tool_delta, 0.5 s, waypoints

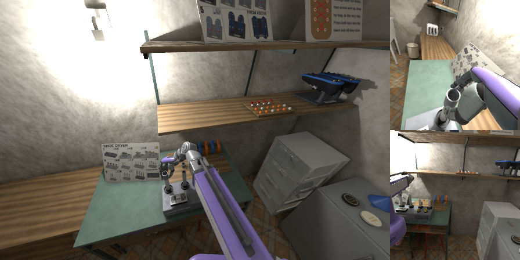R -174 660 453, -20 92 -33, -88 -2 47, 42, tips 14 17 122, 24 74 123, 6 74 123, -8 29 67, -18 32 59. Base. Camera 922, 0 60 80, 100 0 0

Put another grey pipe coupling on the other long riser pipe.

R495500487500500500509t501497500i500507500m500508500r500502510l500501509 B500500500
